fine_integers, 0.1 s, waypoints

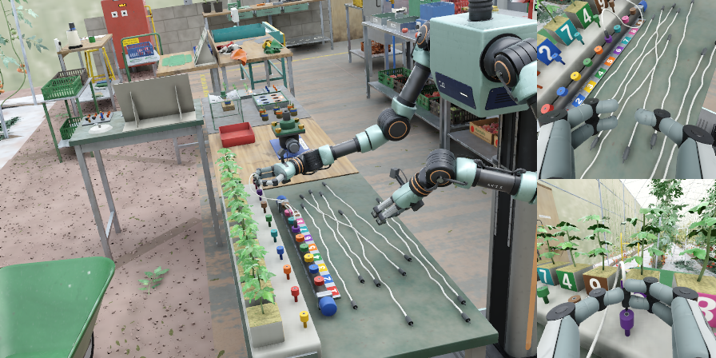R 725 -221 122, 92 38 -3, 38 -92 2, 2, tips 0 -11 129, 12 6 130, -12 9 130. L 428 209 138, 46 -49 -74, -85 -49 -20, 20, tips 0 19 129, 12 -18 131, -12 -18 130. Base. Camera 853 1436 843, -9 -91 -40, -98 15 -12
72494,-22094,12216,-20436,-4237,-19882,183,0,-1130,12873,1151,576,13018,-1151,950,13020,42772,20857,13848,23452,-14723,10315,1966,0,1889,12933,1152,-1782,13096,-1151,-1792,13026,0,0,0

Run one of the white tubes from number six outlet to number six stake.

72545,-22083,11899,-20368,-4231,-19942,0,0,1047,11149,1151,-1321,11706,-1152,-891,11801,42774,20819,13844,23405,-14692,10375,1952,0,2040,12998,1151,-1809,13045,-1151,-1825,13022,-18,63,2
